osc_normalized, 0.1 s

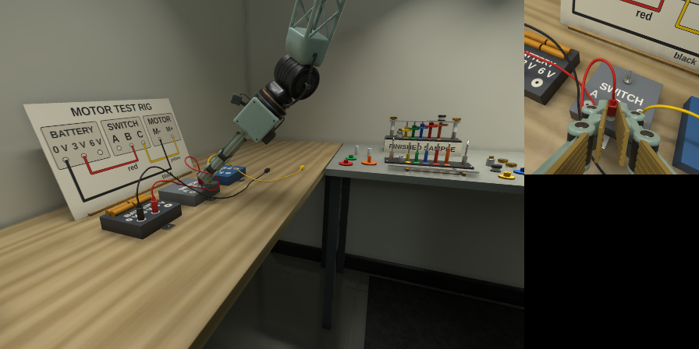R 941 -439 73, 66 21 -72, 29 -96 0, 12. Camera 534 167 283, 36 -89 -29, -93 -37 -2

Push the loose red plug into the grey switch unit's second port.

[0.005, -0.004, -0.025, 0.000, 0.000, 0.000, 1.00]
